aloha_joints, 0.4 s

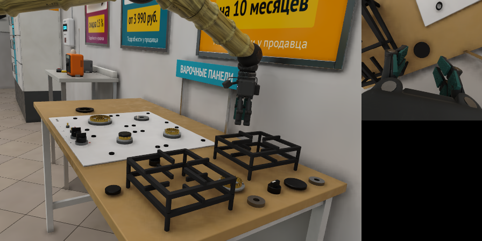R joints 110 35 32 53 -46 -67 50, 945 -533 110, 0 0 -100, 77 64 0, 72. Torso joints 656. Base. Camera 69 -1113 344, 68 70 -24, 73 -68 7
[1.916, 0.611, 0.559, 0.918, -0.803, -1.177, 0.871, 0.65, 0.656, 0.000, 0.000, 0.000]

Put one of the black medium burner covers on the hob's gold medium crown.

[1.840, 0.606, 0.578, 0.890, -0.808, -1.131, 0.864, 0.65, 0.658, 0.000, 0.000, 0.000]
